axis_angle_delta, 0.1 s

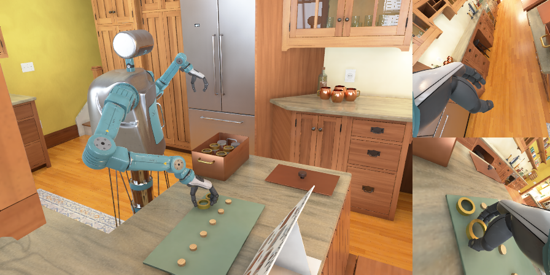R 351 -381 36, 0 0 -100, 98 19 0, 48, tips 15 15 125, 24 78 126, 7 79 125. L 326 474 323, 0 0 -100, -99 -15 0, 44, tips 15 -18 124, 24 -76 125, 6 -76 126. Base. Camera 408 -1462 735, -3 93 -36, 100 1 -5

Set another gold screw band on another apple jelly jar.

right position: 0.9 2.4 3.1; rotation: -0.03 -0.01 1.00 1.3; gripper: 3.4; thumb: 0.1 1.3 -0.2; index: -0.1 -0.7 -0.1; middle: 0.0 -0.6 -0.1
left position: 0.0 0.0 0.0; rotation: 0.04 0.03 -1.00 0.1; gripper: 4.4; thumb: 0.0 0.0 0.0; index: 0.0 0.0 0.0
base: 0.0 0.0 0.0
